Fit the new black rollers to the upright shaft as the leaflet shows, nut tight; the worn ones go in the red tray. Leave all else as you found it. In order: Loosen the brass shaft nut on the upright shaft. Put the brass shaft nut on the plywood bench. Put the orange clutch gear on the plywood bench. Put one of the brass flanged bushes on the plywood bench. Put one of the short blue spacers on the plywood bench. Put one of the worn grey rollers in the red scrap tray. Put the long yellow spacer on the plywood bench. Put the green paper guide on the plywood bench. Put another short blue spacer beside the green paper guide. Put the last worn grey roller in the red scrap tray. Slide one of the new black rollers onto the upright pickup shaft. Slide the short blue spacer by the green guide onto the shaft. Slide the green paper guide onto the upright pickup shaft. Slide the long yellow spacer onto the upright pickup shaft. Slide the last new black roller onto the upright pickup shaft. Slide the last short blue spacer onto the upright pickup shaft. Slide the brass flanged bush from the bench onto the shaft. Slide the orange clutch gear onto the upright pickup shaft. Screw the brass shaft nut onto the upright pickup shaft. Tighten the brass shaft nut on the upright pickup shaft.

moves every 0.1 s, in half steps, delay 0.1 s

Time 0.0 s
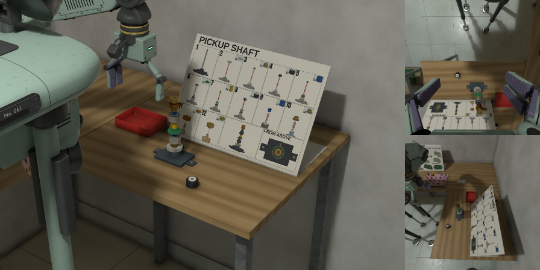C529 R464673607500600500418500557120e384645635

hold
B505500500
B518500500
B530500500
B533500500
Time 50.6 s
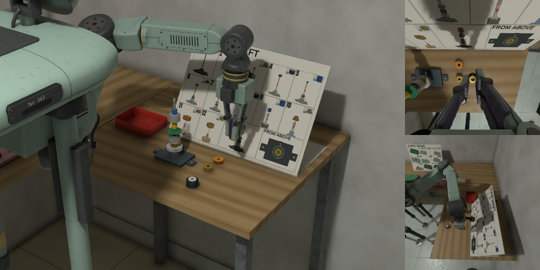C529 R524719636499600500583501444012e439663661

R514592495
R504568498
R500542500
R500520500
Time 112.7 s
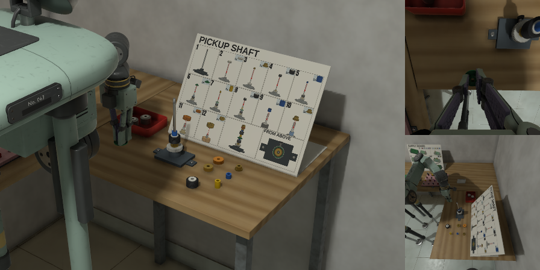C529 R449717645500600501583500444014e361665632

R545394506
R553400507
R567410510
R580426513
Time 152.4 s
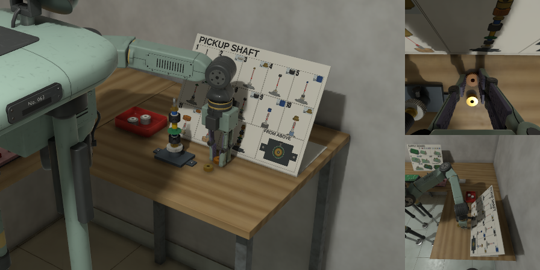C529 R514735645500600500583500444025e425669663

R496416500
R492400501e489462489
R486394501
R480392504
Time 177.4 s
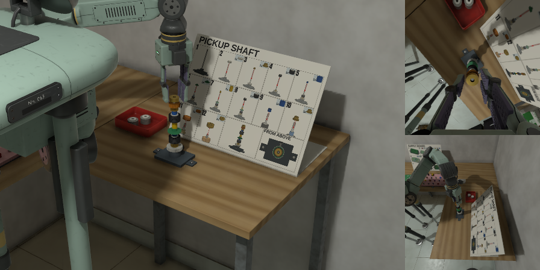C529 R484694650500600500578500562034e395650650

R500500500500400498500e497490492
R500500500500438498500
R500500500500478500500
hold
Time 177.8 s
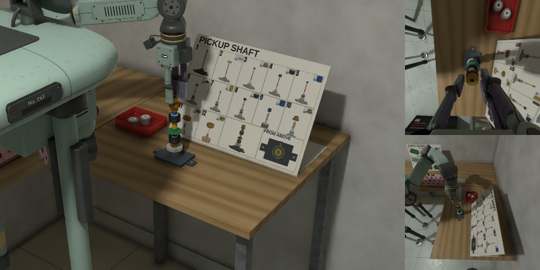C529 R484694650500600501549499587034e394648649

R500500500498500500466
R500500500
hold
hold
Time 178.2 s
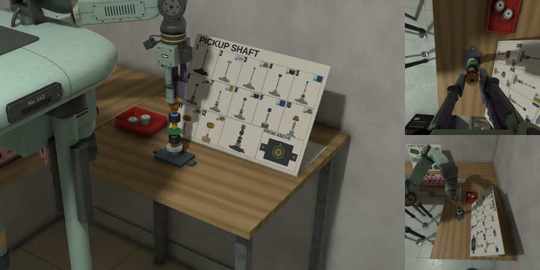C529 R484694650500600500549500587025e395648649

hold
hold
hold
hold
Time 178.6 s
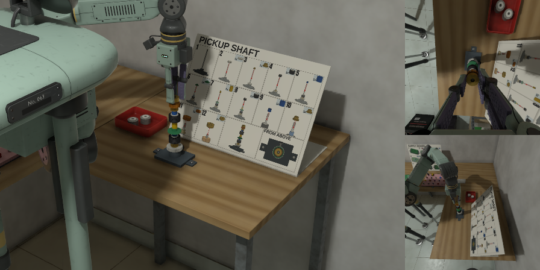C529 R484694650500600500549500587024e395648649

hold
hold
R500500502502544500500
R500500502502590500500
R500500502500606500500e513558533
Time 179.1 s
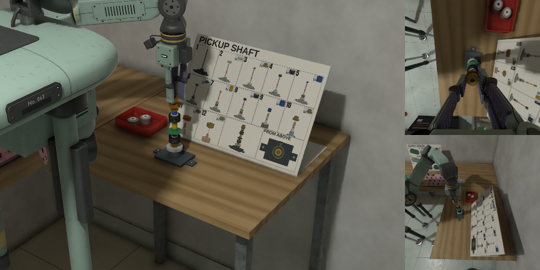C529 R484694650500600500567500574024e395652651

R500500502500608500500
R500500502502606500500e507524513
R500500500500606498500e498500500
R500500500500604500500e500500500
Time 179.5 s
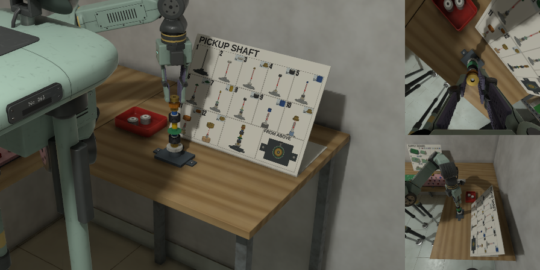C529 R484694650500600500600500503024e397658655

R500500500500606500500e498498498
R500500500500606498500e498504500
R500500500500604500500e498504502
R500500502500606500500e500500500
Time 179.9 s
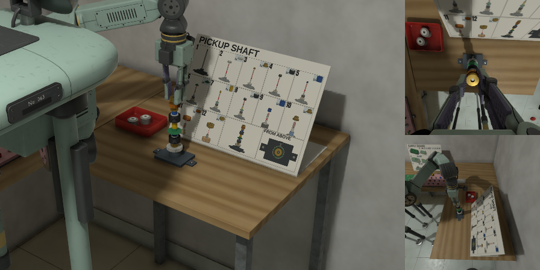C529 R484694650500600500573500431024e398659655

R500500502500606500500e500504502
R500500502500606500500e498500500
R500500500500606500500e500504502
R500500500500604500500e498502500
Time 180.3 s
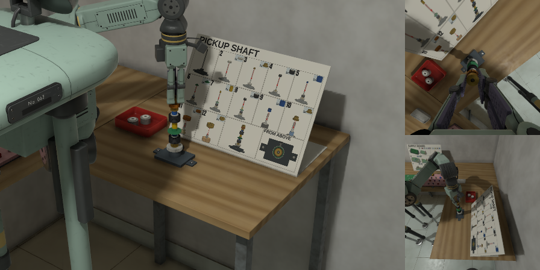C529 R484694650500600500491500400024e398659655

R500500502500604500500e495490494
R500500502500606500500e496496498
R500500502500606500500e498500500
R500500502502606500500e498498498
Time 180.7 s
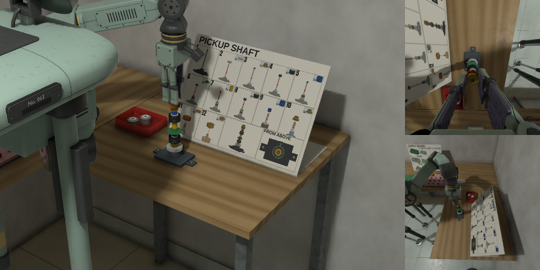C529 R484694650500600500429500429024e398659655

R500500500502604500500e500506502
R500500502500604500500e498500500
R500500502500606500500e498500500
R500500502502606498500e498502500
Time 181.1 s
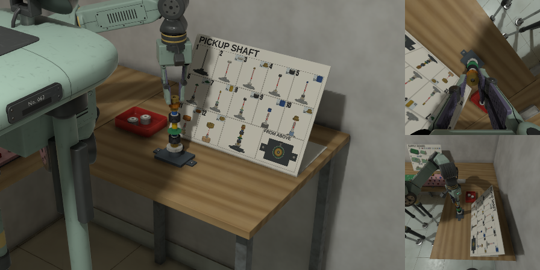C529 R484694650500600500401500511024e398659655

R500500502502606500500e498498498
R500500500500604500500e500504502
R500500500500604500500e498502500
R500500500500606500500e503512506
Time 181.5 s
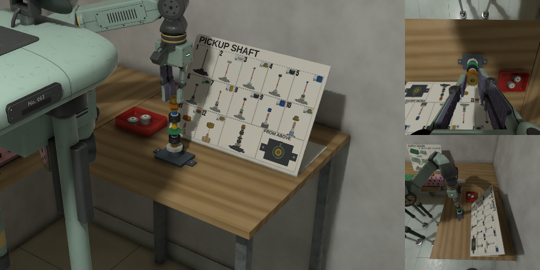C529 R484694650500600500430500572024e398659655

R500500500500600498510
R500500500500564498500
hold
hold
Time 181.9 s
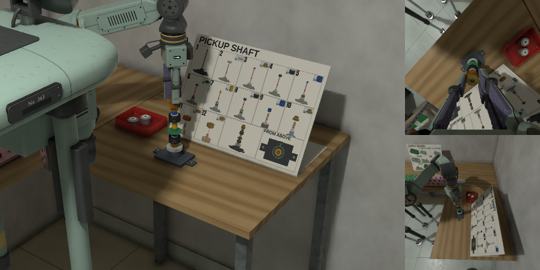C529 R484694650500600500480500598031e399664658

R500500500500500500500
hold
hold
R500500500500456500500e491472487
R500500500500412500500
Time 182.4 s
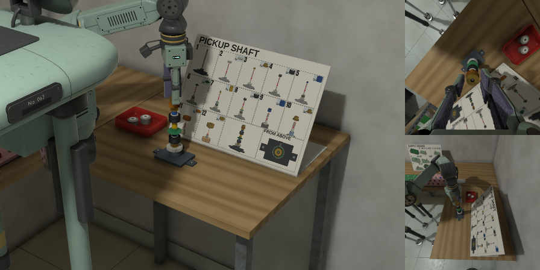C529 R484694650500600500460500592034e398662657

R500500500500396500500
R500500500500392500500
R500500500500394500500
R500500500500394500500e492470483
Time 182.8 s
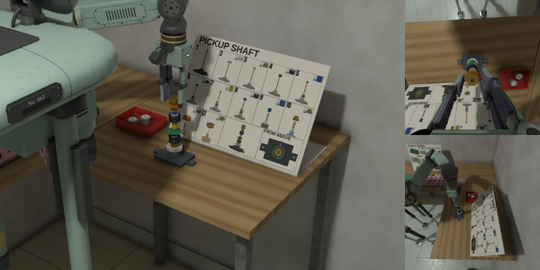C529 R484694650500600501406499535034e395651651

R500500500500394498500e498494496
R500500500500394498500e498502500
R500500500498392500500e500502502
R500500500498394500500e500502502
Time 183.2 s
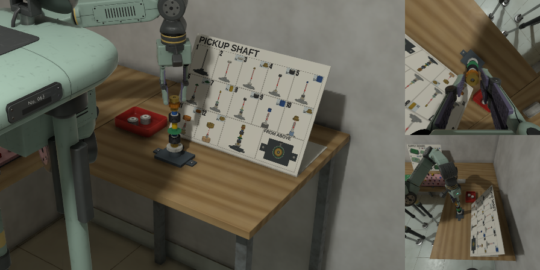C529 R484694650500600500406500466034e395650650

R500500500500396500500e500502500
R500500500500394500500e500502500
R500498500500394500500e502502502
R500500500500396500500e500500500
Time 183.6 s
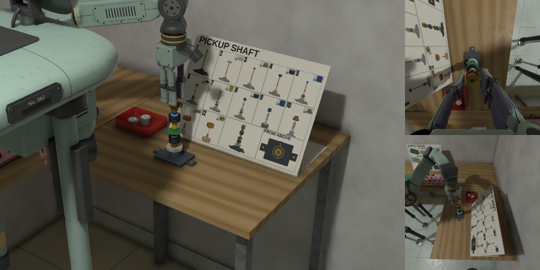C529 R484694650500600500466500406034e395650651

R500500500500394500500e498502500
R500500500500392500500e498502500
R500500500500396500500e498494496
R500500500500394500500e498496498
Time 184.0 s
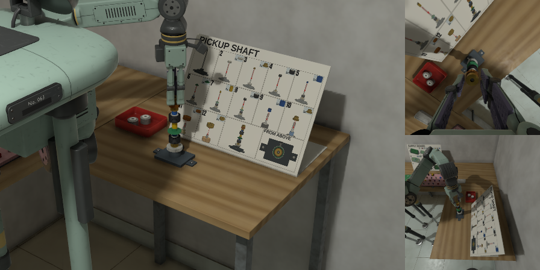C529 R484694650500600500535500406034e395650650

R500500500500394500500e500506504
R500500500500396500500e500500500
R500500500500396500500e500500500
R500500500500394500500e500504502
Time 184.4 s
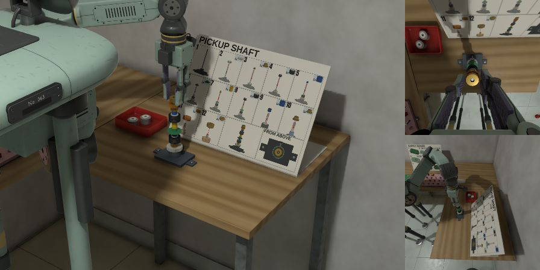C529 R484694650500600500592500460034e395650650

R500500500500396500500e498498498
R500500500500394500500e500500500
R500500500500392500500e500506504
R500500500500396500500e498496498
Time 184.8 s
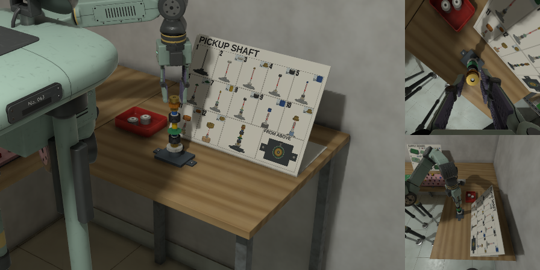C529 R484694650500600500593500537034e395651651

R500500500500394500500e497490494
R500500500500400500500e497490494
R500500500500438500500
hold
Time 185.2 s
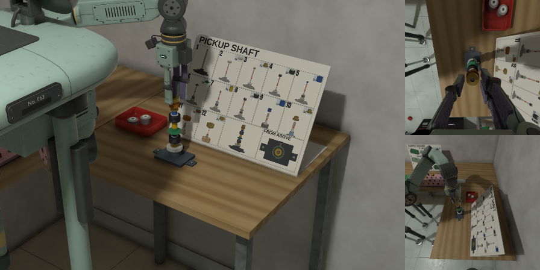C529 R484694650500600500551500586034e395648649

hold
R500500500500500500466
hold
hold
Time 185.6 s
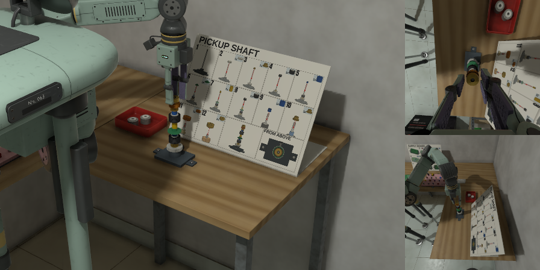C529 R484694650500600500549500587029e395648649

hold
hold
hold
hold
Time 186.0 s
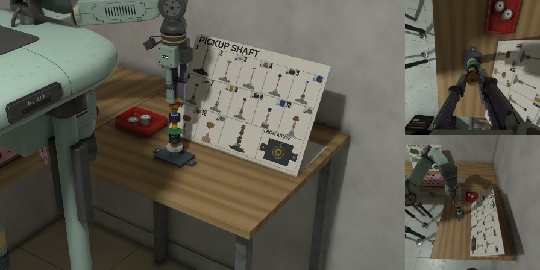C529 R484694649500600500549500587024e395648649

hold
hold
hold
R500500500500544500500
R500500500500590500500
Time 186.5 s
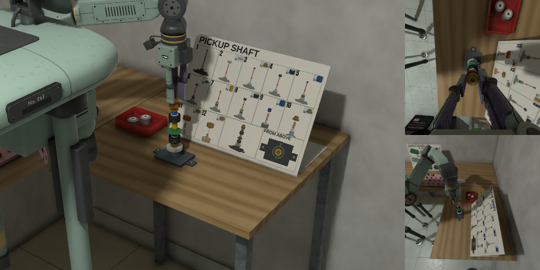C529 R484694649500600500553500585024e395650650

R500500500500606500500e513558533
R500500500500606500500
R500500500500606500500e507526513
R500500500500606500500e500500500
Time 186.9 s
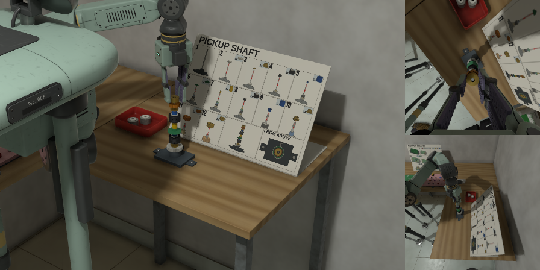C529 R484694650500600500599500513024e397659655

R500500500500606500500e500500500
R500500500500606500500e500500500
R500500500500606500500e498492496
R500502500500606500500e500498498
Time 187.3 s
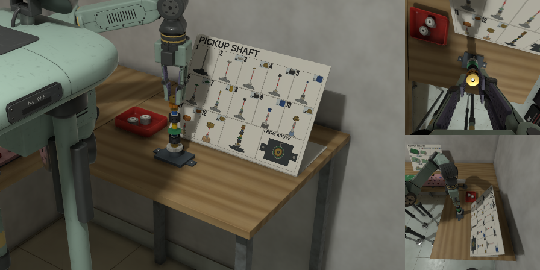C529 R484694650500600500585500447024e397659655

R500502500500608500500e500496498
R500502500500606500500e502502502
R500502500500606500500e502502502
R500502500500604500500e500500500
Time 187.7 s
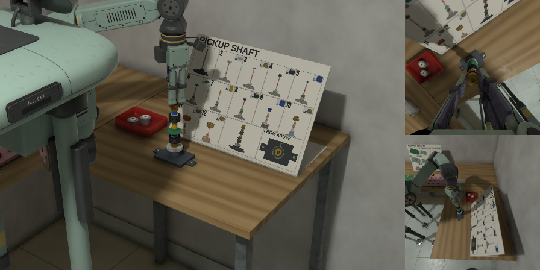C529 R484694650500600500521500402024e397659655

R500502500502606500500e502504502
R500502500502606500500e500502500
R500502500500606500500e500502500
R500502498500604500500e500500500
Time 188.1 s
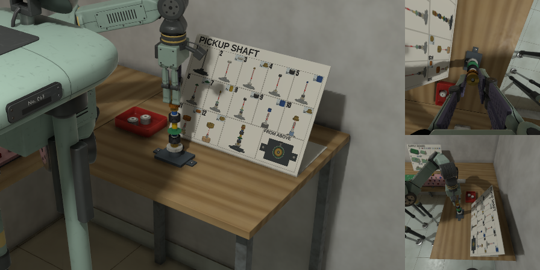C529 R484694650500600500437500422024e397659655

R500502498502608500500e500500500
R500502498502608500500e500506502
R500502498500608500500e498502500
R500502500500604500500e495490494
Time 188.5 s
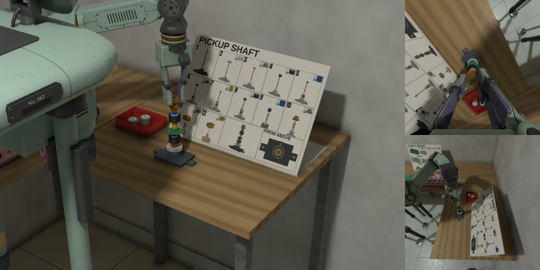C529 R484694650500600500402500482024e398659655

R500502498500606500500e498498498
R500502500500604500500e498500500
R500502498500604500500e500504502
R500502498500604500500e500504502
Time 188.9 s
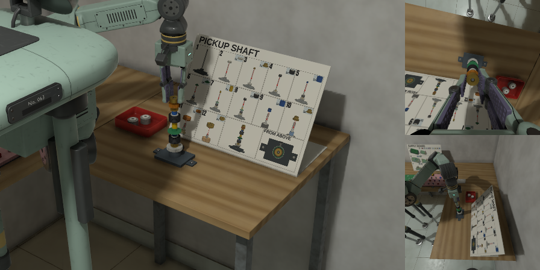C529 R484694650500600500418500557024e397659655

R500502498500608500500e505520510
R498502498500600500510
R500502500500564500500
R500500500500522500500
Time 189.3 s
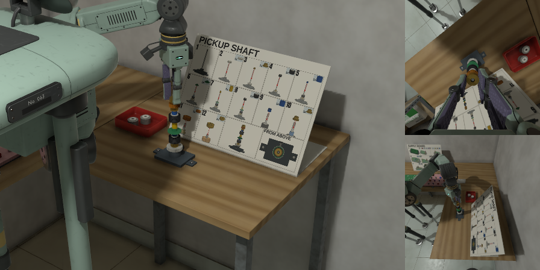C529 R484695650500600500480500598031e399664658

hold
hold
hold
R500500500500456500500
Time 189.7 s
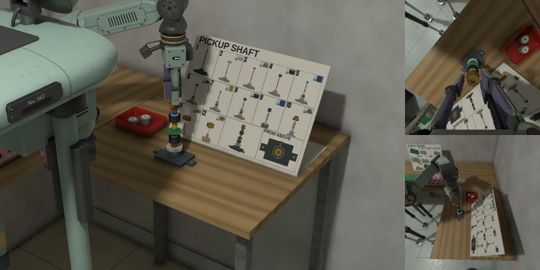C529 R484695649500600500482500598034e399664658

R500500500500410500500e484454477
R500500500500392500500
R500500500500390500500
R500500502500394500500
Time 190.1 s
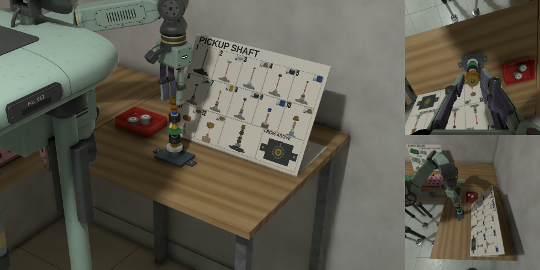C529 R484695649500600500420499560034e396654653

R500500500500394500500e493474485
R500498500500394498500e498494496
R500500500500392498500e498502500
R500500500500394500500e500502500
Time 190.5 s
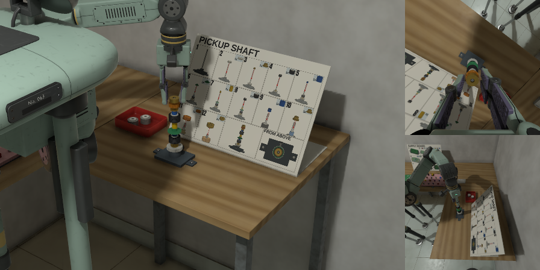C529 R484695649500600500403500475034e395650651

R500500500500392500500e500502500
R500500500500394500500e500500500
R500500500500394500500e500502502
R500500500500394500500e500502502
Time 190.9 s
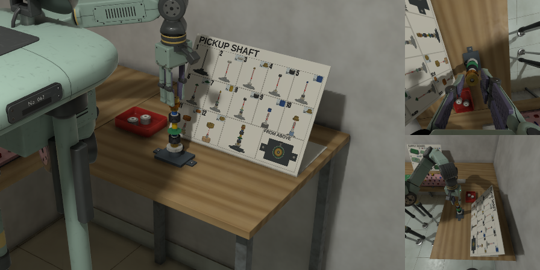C529 R484695649500600500442500419034e395651651

R500500502500390498500e500500500
R500500502500392498500e496500498
R500500500500392500500e500502500
R502500500500392500500e502502502
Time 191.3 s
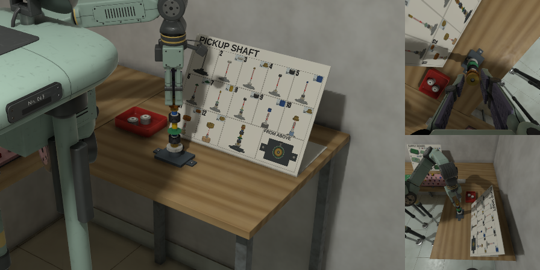C529 R484695650500600500529500404034e395651651

R502500500500394500500e502500502
R500500500500390500500e500500500
R500500500500392500500e500500500
R500500500500392500500e500500500
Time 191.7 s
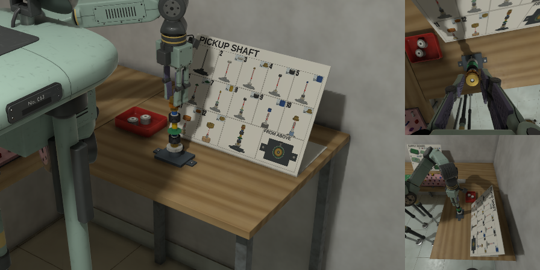C529 R484695650500600500584500446034e395651651

R500500500500400500500e498498498
R500500500500436500500
R500500500500478500500
hold
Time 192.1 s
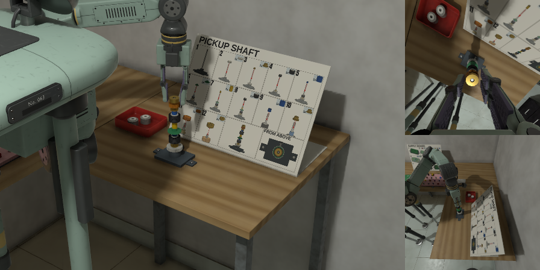C529 R484695650500600500600500491034e395650650

R500500500500500500466
hold
hold
hold
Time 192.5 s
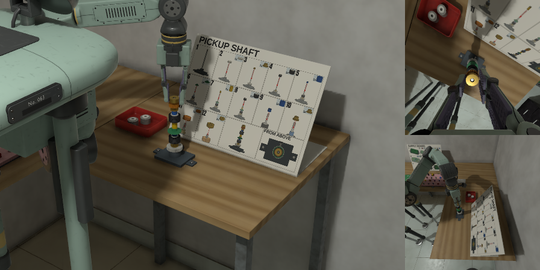C529 R484695650499600500600501492025e395650650

hold
hold
hold
hold
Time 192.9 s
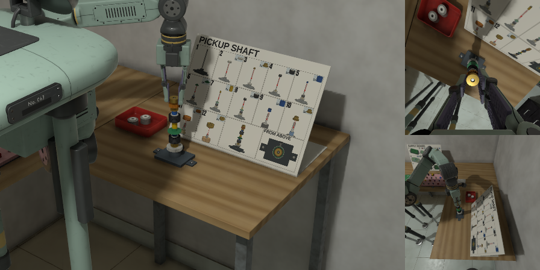C529 R484695650499600500600501492024e395650650

hold
hold
R502500500500544498500
R502500500500586498500e511550529
R502500500500602500500
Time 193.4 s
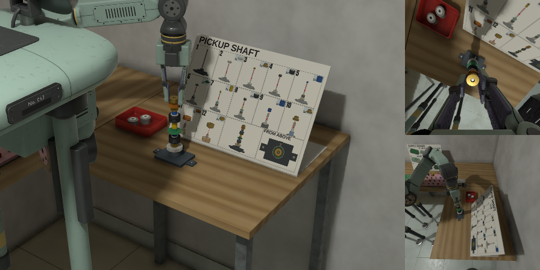C529 R484695650500600500595500470024e396655653

R502500500500602500500e507526515
R502500500500606500500e503512506
R502500500500604500500e500504502
R502500500500604500500e500500500
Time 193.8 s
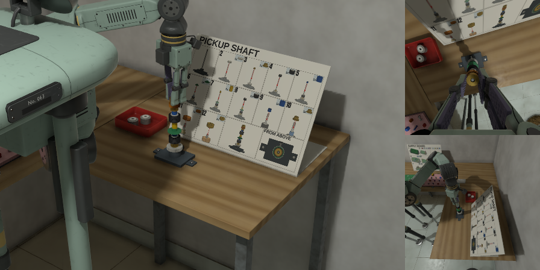C529 R484695650500600500548501412024e397659655

R502500500500604500500e502502502
R502500500500606500500e500496498
R502500500500606500500e500500500
R502500500500602500500e502500500
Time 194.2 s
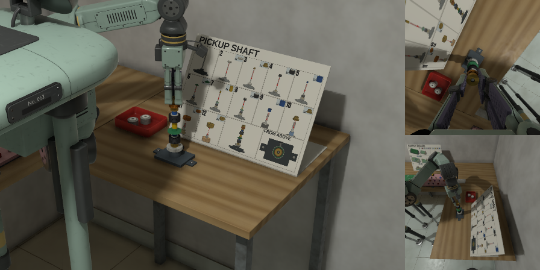C529 R484695650500600500472500404024e397659655

R502500500500602500500e505510506
R502500500500604500500e502506504
R502500500500604500500e500498500
R500500500500602500500e500500500
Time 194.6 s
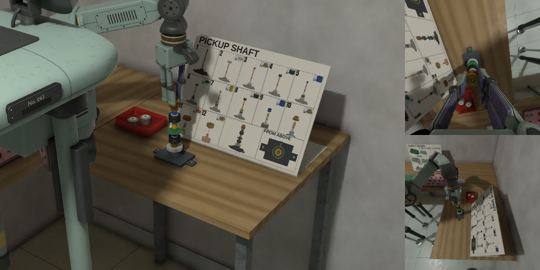C529 R484695650500600500409500459024e398659655

R500500500500602500500e500496498
R500500500500602500500e500500500
R500500500500604500500e500500500
R500500500500606500500e498496498
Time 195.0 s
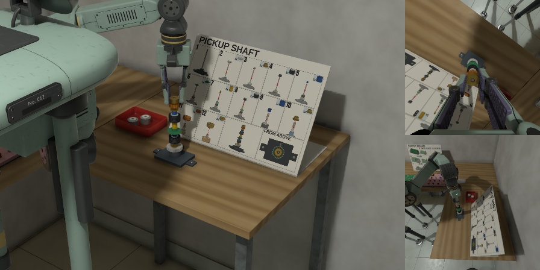C529 R484695650500600500406500534024e398659655

R500500500502604500500e500504502
R500500500502604500500e500500500
R500500500500600500500e502508504
R500500500500564500500
